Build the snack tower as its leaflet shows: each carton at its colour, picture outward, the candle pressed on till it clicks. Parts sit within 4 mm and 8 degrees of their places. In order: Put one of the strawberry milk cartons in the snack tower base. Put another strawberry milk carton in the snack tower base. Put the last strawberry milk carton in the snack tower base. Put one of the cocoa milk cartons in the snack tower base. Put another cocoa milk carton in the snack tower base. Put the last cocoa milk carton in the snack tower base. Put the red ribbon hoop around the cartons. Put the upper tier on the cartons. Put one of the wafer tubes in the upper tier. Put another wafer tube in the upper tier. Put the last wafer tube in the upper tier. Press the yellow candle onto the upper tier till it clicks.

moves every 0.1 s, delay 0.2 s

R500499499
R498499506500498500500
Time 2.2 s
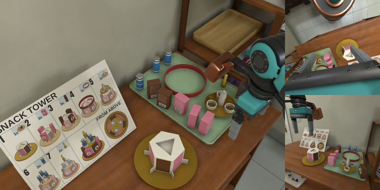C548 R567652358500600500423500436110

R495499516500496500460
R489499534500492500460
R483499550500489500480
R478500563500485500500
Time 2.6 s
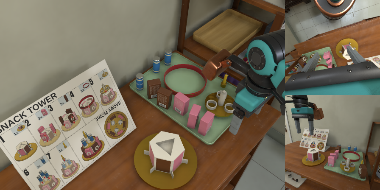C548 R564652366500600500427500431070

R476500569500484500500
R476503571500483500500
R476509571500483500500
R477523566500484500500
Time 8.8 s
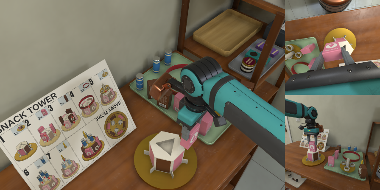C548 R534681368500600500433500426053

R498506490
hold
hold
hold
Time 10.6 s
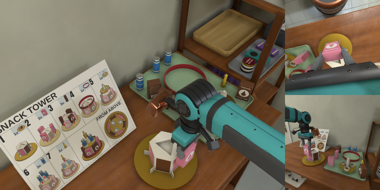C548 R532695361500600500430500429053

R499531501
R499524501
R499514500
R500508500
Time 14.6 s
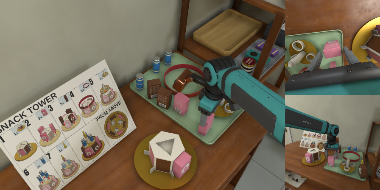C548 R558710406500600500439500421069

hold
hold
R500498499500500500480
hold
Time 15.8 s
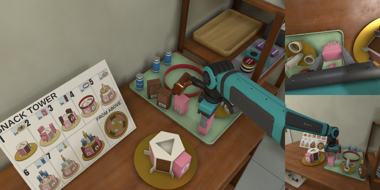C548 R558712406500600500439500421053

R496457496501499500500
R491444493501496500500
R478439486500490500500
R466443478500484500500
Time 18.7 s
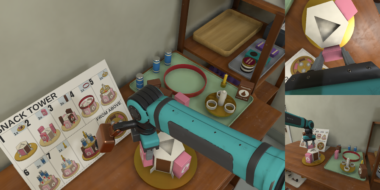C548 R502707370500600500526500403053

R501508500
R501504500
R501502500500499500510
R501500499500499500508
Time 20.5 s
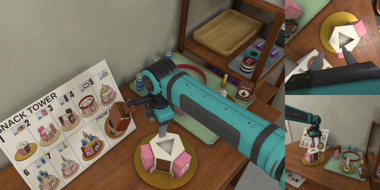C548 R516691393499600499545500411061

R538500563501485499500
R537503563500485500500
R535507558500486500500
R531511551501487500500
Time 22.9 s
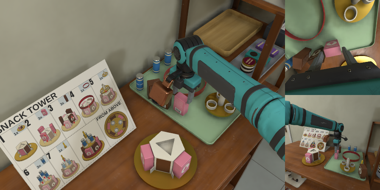C548 R537709430500600500570500428061

hold
R500499499
R500499499500500500488
hold
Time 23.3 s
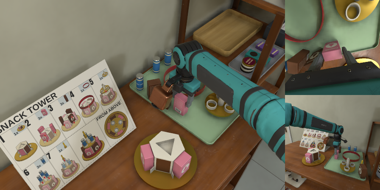C548 R537712430500600500570500428061

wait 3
R500499499500500500494
hold
hold
R500488498
R500475498
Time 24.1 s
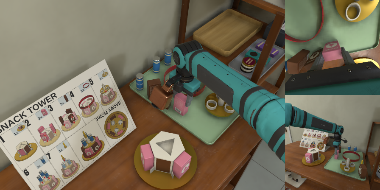C548 R537712430500600500570500428053

R499454495500499500500
R497440491500497500500
R493434479500492500500
R488438466500487500500
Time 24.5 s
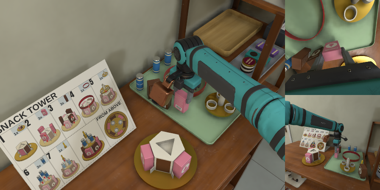C548 R537702429500600500570500429053

R482454450500480500500
R478471439500475500500
R476488434500473500500
R477498437500475500500
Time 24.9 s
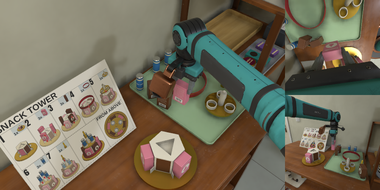C548 R532682416500600500582500443053

R482504449500480500500
R488507464499486500500
R494508480499492500500
R497506490
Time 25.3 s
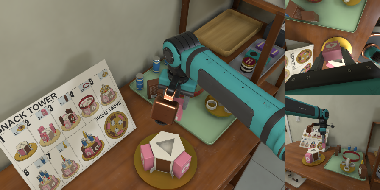C548 R524682395500600501595500470053

R499503496
hold
hold
hold
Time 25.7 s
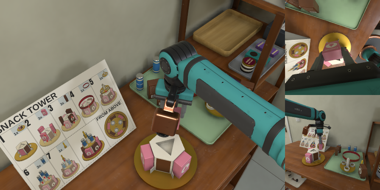C548 R523684392500600500597500474053

hold
hold
R501499499
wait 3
R500508499500499501500
R500519498
R500533498
R500541498
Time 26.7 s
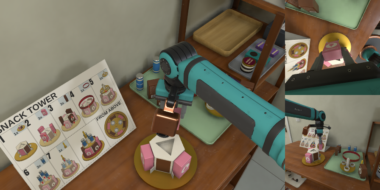C548 R523687392500600500597500475053

R500542497
R500538497
R500530496
R500523496
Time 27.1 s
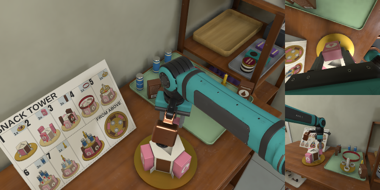C548 R523702391500600500597500475053

R500515497
R500508498
R501503499
R501501499500500500510
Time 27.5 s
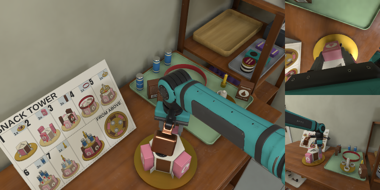C548 R523709390500600500597500475053

R501499499500500500508
hold
hold
hold
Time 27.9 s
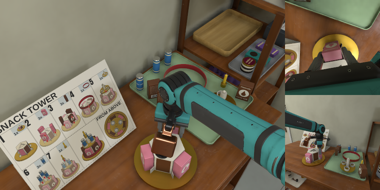C548 R523710390500600500597500475061

hold
R500489500
R501476500502501499500
R504459503508503497500
R510451508516506495508
R528458521519507495500
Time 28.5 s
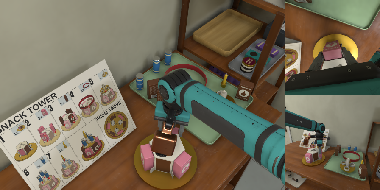C548 R523703391501600503596500474061

R546473533517506495500
R559486541513505496500
R563493543510504496500
R563496543508503497500
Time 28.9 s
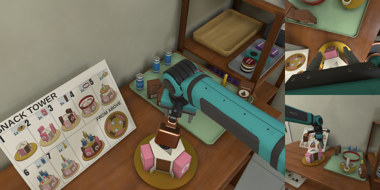C548 R537692401508597523594500466069

R564498542507503497500
R564499542507503497500
R564499542507503496500
R563499542507503496500
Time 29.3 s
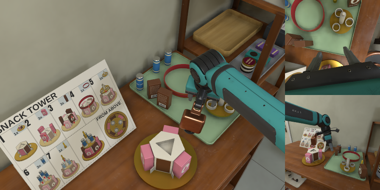C548 R559691417512594531593501463069

R563499542507503496500
R563500542507503497500
R563502541507502497500
R559506539507502497500
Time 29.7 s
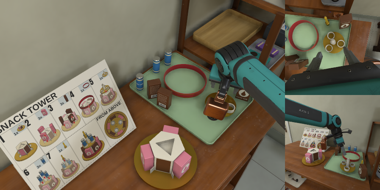C548 R579691430516591537592500460069

R553510534506502497500
R539513525505502497500
R526514516
R512512508
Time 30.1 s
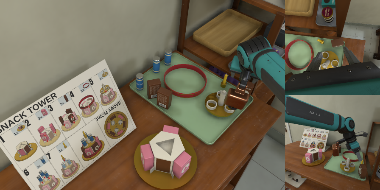C548 R601694445520588544591501457069

R506508503
R502504499
hold
hold
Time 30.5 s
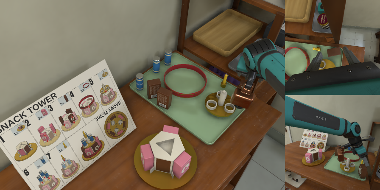C548 R604698447521587545590500457069

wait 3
R499499499
hold
hold
R500498498
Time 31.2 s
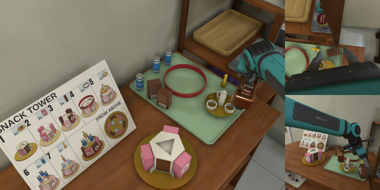C548 R604698447521587545590500457069

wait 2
R500510499
R500522499501500500500
R500531498
R499530498
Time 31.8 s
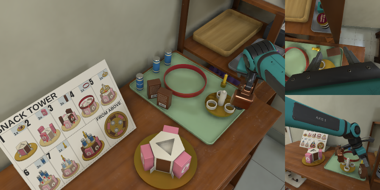C548 R604700447521587545590500457069

R500522498
R500514499
R500506499
hold
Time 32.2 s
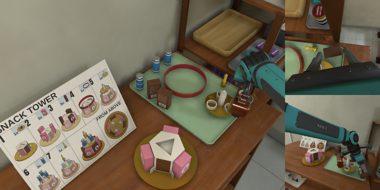C548 R604710447521586545590500457069

hold
R500498499500500500480
hold
hold
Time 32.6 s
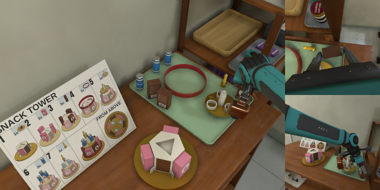C548 R604712447521587545590500457065

hold
hold
R500498498500500500494
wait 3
R500487499
R499474498
R496454495
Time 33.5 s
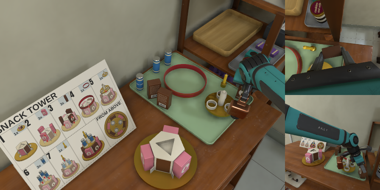C548 R604712447521587545590500457053

R491442490500499500500
R480437479
R469442468500498500500
R458456457501498499500
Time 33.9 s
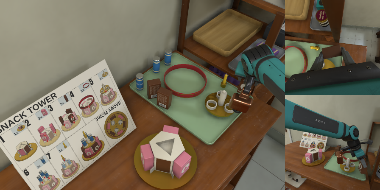C548 R601693444521587545591500458053

R452469451501497500500
R447483446500497500500
R446492444500496500500
R445497444
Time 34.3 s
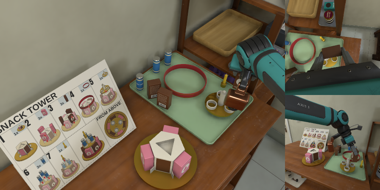C548 R587681430520586546592500460053

R445499444500497500500
R445500444499496501500
R445500444499496501500
R445500443499496501500
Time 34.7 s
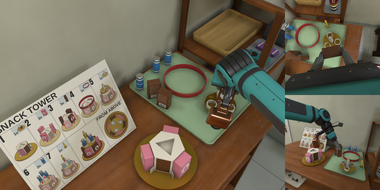C548 R565680408519586547593500464053

R444499443500497500500
R444500444500496500500
R445500444
R445501444499496501500
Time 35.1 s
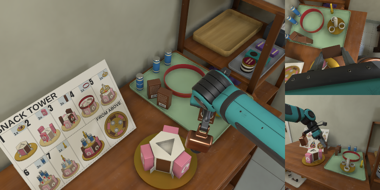C548 R545680388517586548595499468053

R446501445499496501500
R448502447
R452504451499497501500
R461506461
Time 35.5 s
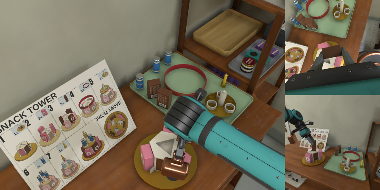C548 R528680371515586549596500472053

R472508472500498500500
R484507484
R493506492500499500500
R498504497
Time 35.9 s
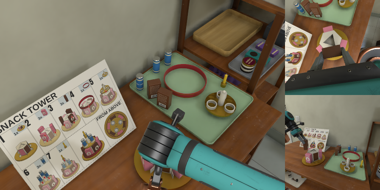C548 R514683357514586549597500474053

hold
R500500499
hold
hold
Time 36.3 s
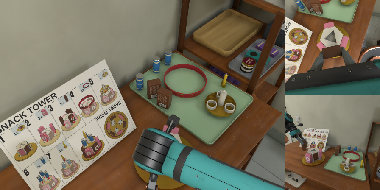C548 R513684356513586549597500474053

hold
hold
R502499500
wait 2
R501498500
hold
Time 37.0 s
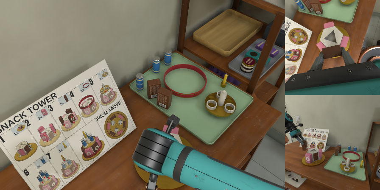C548 R514684356513586549597500474053

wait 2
R502508500
R502520500
R502534501
R501541501
R501542501
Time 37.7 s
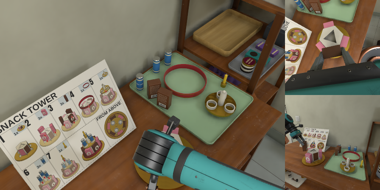C548 R514689357513586549597500474053

R502537501
R502529501
R502523501
R501515501
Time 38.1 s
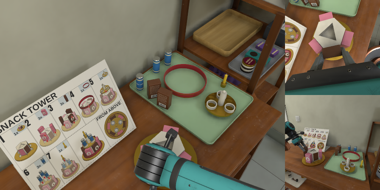C548 R514705357513586549597500474053

R500509500
hold
R501502500500500500510
R501500500500500500508
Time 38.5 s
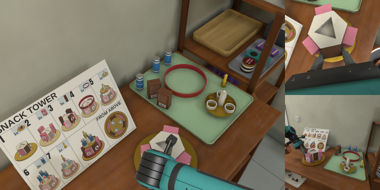C548 R514709358513586549597500474053

hold
hold
hold
hold
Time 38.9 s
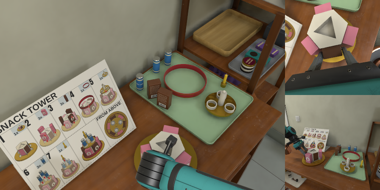C548 R514710358513586548597500474061

R501489499
R501477500
R501461505499499501500
R500454515498497501508
R499459534495495501500
R498471553492492502500
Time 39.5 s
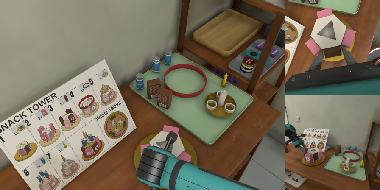C548 R514701359512587548597500475061

R497484566489490502500
R497492571489490502500
R497496571489490501500
R498498570490490501500
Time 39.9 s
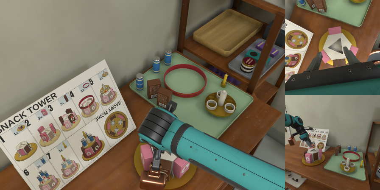C548 R513691381505593537599500487069

R498499570490489501500
R498500570490489501500
R498500571489489500500
R498500570489489500500
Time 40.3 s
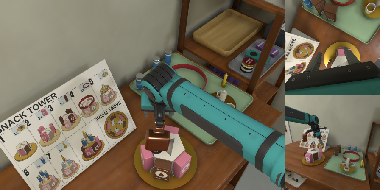C548 R512691403500597526600500499069

R499501570489490499500
R499503569490490499500
R499507565491490498500
R498511557492491498500
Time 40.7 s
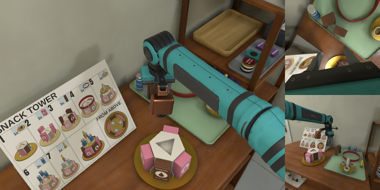C548 R511691432498600510599500514069

R499513541494494498500
R499514526496496499500
R500511512
R500507504
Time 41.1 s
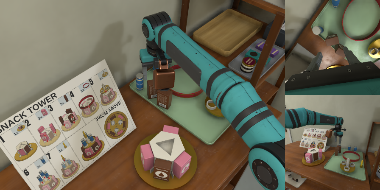C548 R511696449500600500597500523069

R499504500
hold
hold
hold
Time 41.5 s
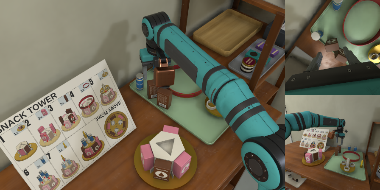C548 R511699451500600500597500524069

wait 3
R499498498
hold
hold
R500498498
